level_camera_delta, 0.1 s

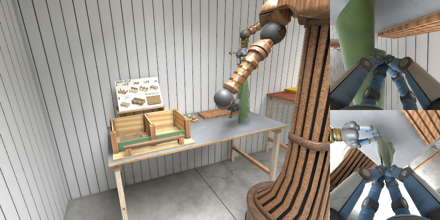R 671 179 1629, 0 100 1, 95 0 30, 2, tips 0 -11 182, 8 2 179, 1 11 184, -10 -3 184. L 619 512 1607, 50 43 75, -76 64 14, 0, tips 0 11 182, 12 0 183, 0 -5 182, -15 3 175. Base. Camera 683, -2 30 96, 100 7 0

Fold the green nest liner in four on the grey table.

R505500505501498500498t500538472i455498461m499443455r557503455 L491496500497501503500t500461471i448500456m500551459r534497474 B500500500
